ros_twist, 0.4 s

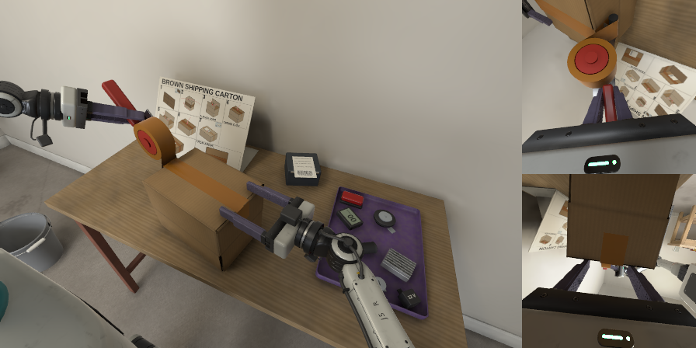R 465 -111 206, 18 98 -6, -98 18 0, 89. L 543 245 292, 74 -54 -40, 13 70 -70, 22. Base. Camera 125 -308 642, 68 29 -67, 41 -91 3

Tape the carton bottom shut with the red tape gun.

right_twist: {linear: {x: 0.000, y: 0.000, z: 0.000}, angular: {x: 0.00, y: 0.00, z: 0.00}}
right_gripper: {position: 0.090}
left_twist: {linear: {x: -0.011, y: -0.049, z: 0.066}, angular: {x: 0.54, y: -0.13, z: 0.00}}
left_gripper: {position: 0.000}
cmd_vel: {linear: {x: 0.000, y: 0.000}, angular: {z: 0.000}}
